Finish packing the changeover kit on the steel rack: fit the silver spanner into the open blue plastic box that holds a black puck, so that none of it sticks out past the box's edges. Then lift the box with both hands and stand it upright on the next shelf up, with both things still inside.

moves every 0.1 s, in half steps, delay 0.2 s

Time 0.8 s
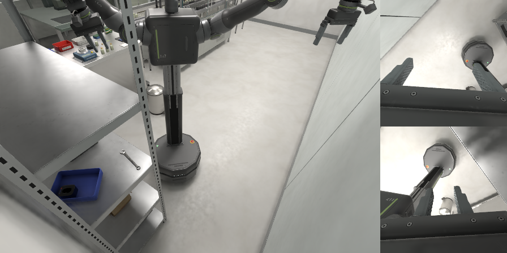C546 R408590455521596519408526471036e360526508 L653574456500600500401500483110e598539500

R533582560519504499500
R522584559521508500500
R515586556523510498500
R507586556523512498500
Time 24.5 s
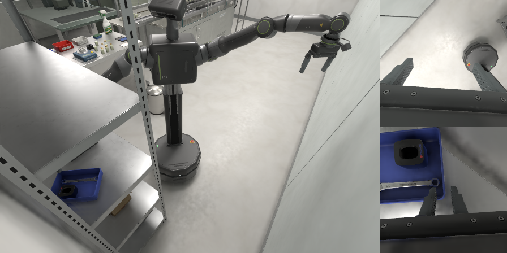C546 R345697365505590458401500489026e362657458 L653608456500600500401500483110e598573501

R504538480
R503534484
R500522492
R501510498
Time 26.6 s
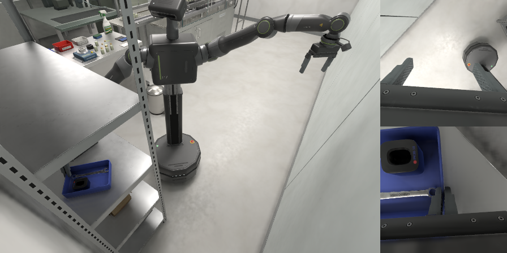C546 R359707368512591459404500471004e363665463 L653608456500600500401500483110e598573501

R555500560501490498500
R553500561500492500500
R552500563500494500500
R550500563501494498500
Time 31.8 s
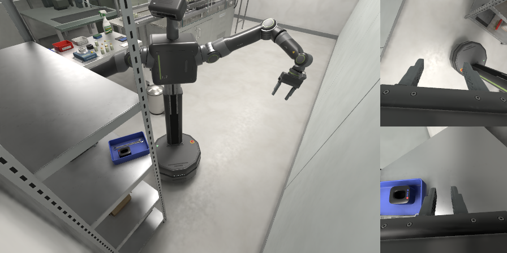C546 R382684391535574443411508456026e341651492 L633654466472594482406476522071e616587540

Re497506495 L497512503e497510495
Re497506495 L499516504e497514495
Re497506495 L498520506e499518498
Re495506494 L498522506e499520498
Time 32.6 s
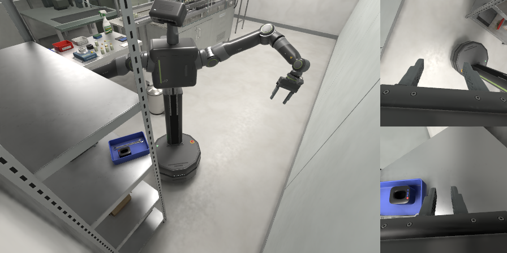C546 R382683391535574443411508456026e339652491 L633663466471594482406476522071e616596540

Re498512493 L496536505e499534498
Re498512493 L496538505e499534498
Re498514493 L498540506e497534495
Re498516493 L498540506e498534493
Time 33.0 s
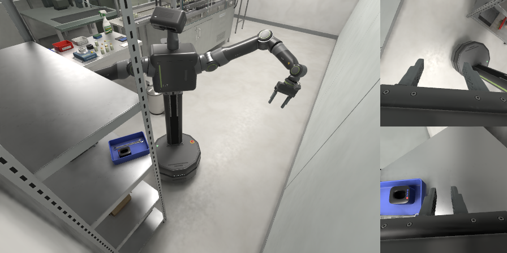C546 R382683391535574443410508456026e337653490 L632671466472594482406476522071e616605540

R499496502e500516494 L499542504e498534493
Re500518494 L499542504e498534493
Re500520494 L499542504e497534495
Re502522494 L497540503e497536495
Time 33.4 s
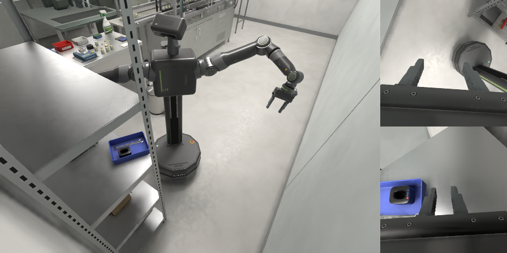C546 R382683391535574443410508456026e337655490 L633681466472594482406476522071e616613539

Re502524492 L496540505e499538496
Re502526492 L498538506e499536498
R499500504e502528492 L499536504e497534495
Re503532490 L499536504e497536495
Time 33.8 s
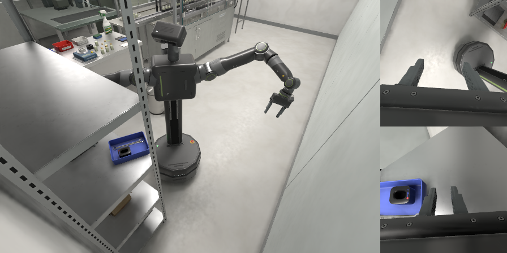C546 R382683391535574443410508456026e337659489 L632691466472594482406476522071e616622539

Re503536488 L498536506e499538498
Re504536487 L498534506e499536498
Re504538487 L497532503e499534498
Re504542485 L497530503e499536498
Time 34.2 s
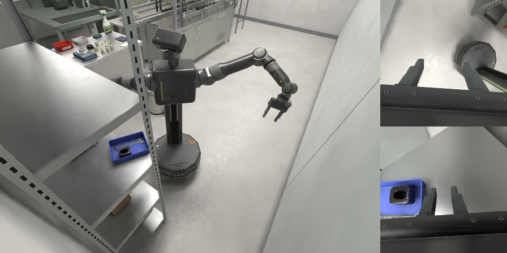C546 R382683391535574443410508456026e337665487 L633699466471594482406476522071e616631539

Re505542483 L499528504e499534498
Re504536485 L499524504e499526498
Re504530487 L498520506e499518498
Re504526487 L498518506e499514496
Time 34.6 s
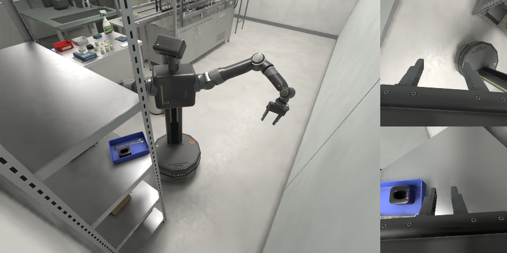C546 R382683391535574443410508456026e338672485 L633706466472594482406476522071e616639540

R499502504 L498514506e499512496
L499510504e499506496
L499508504e497502495
hold
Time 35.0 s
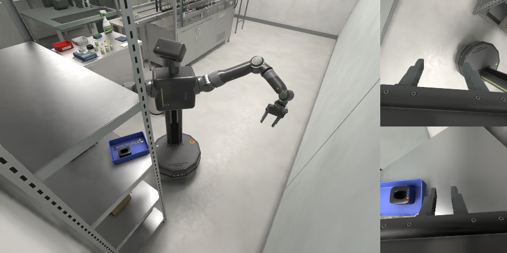C546 R382683391535574443410508456026e339675483 L633710466471594482406476522071e616643540

hold
L496498505
R497502503
R489504503499506502500
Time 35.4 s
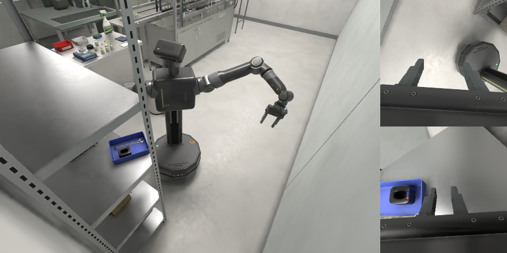C546 R382683391535574443410508456026e339676483 L633711466472594482406476522071e616643540

R474508503499514504500
R460512503500520508500
R450516506498522514500
R448518508497524516500
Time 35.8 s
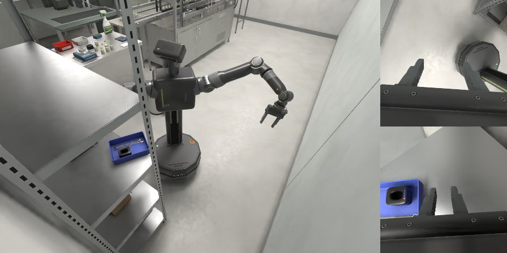C546 R378685391529575440407506463026e338672487 L632711466472594482406476522071e616644540

R452518507497524518500
R462516508496520520500e514420529
R473518507496514520500e522408523
R488518507497508518500
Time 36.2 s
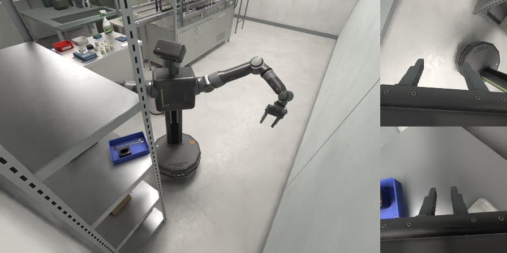C546 R368689392508576436402493480026e339656496 L632711466472594482406476522071e616644540

R496520505500504515500
R501518504501502511500
R503514505500500506500
R503508505
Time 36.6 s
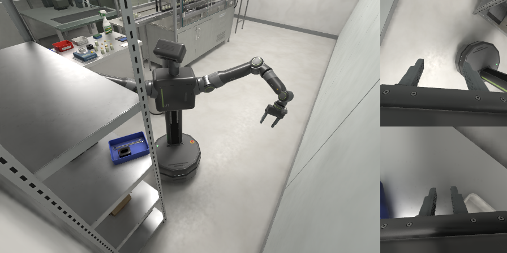C546 R366693392495576435403480485026e345640496 L632711466472594482406476522071e616644540

R498502506499500502500
hold
hold
hold
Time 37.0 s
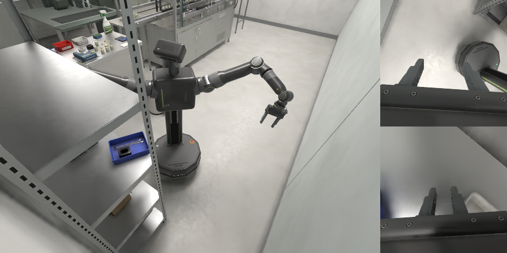C546 R366695392493575435404478485026e345639496 L632711466472594482406476522071e616644540

hold
hold
hold
R496500505
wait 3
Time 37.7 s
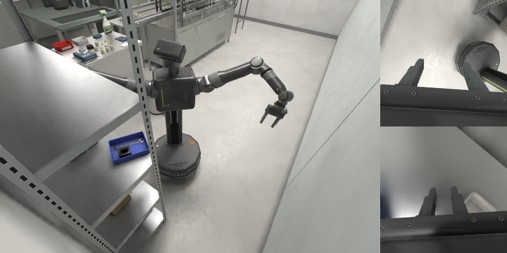C546 R366695392493575434404478485026e345640496 L632711466472594482406476522071e616644540

R499498504 L496502505499502502500
L490510507497506503500
L479520508494514507500
L465534513490522512500
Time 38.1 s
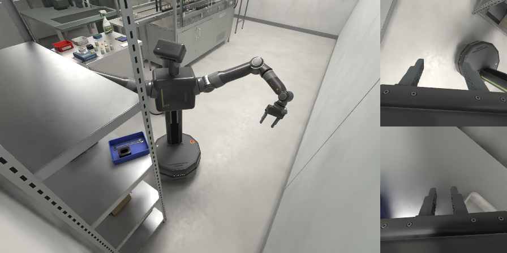C546 R366695392493575435404478485026e345640496 L632712466470594482406475524071e616645541

L449544512485530514500
L435550510478538519500e522578531
L419552508473544521500e523598534
L405552504469548522500e519606528
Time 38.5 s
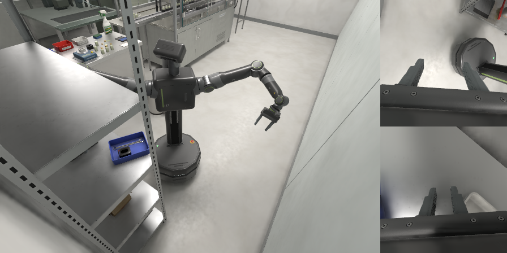C546 R366695392493575435404478485026e345640496 L621722468456587480418469548071e620656545

L394544498463550520500e511610518
L388534492458550521500
L384524489455550520500
L389516488453546518500
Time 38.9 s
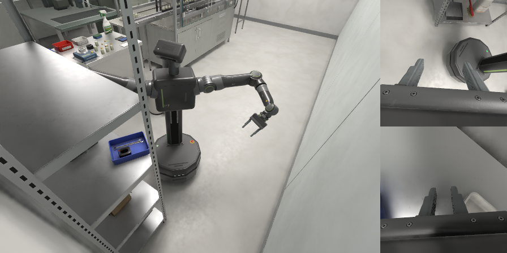C546 R366695392493575434404478485026e345640496 L598732467434572479448476582071e623680550

L399506489456540514500
L410498493461534514500
L426494495466528511500
L445492496473520507500
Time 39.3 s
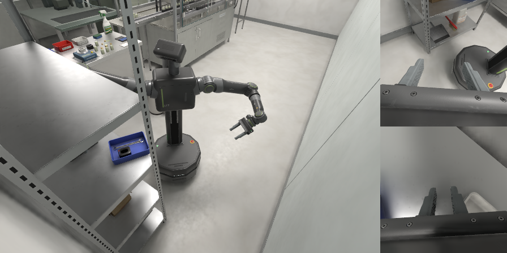C546 R366695392493575435404478485026e345640496 L575734464420557481478502598071e620702548

L467494499484512504500
L487496500493506502500
L498498501
hold
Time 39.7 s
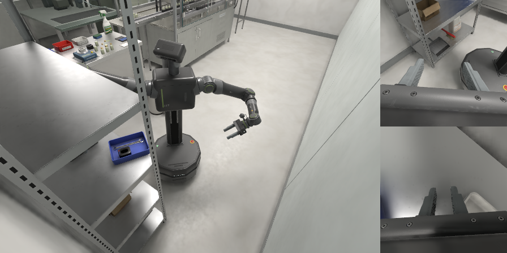C546 R366695392493575435404478485026e345640496 L567733463416551482489516598071e618709546

hold
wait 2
L501498504
hold
hold
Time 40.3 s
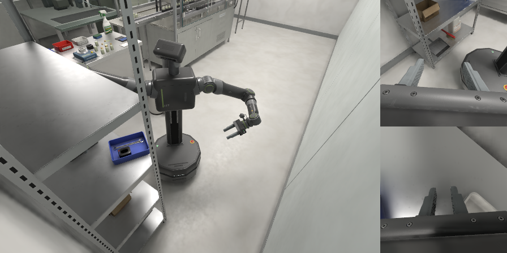C546 R366695392493575435404478485026e345640496 L567733463416551482489516598071e618709546

hold
L499500502
L499506502
Re504506501 L499510502e498514499
R499496504e503512503 L501516502e500518500
R499496504e505514504 L499520502e501524498
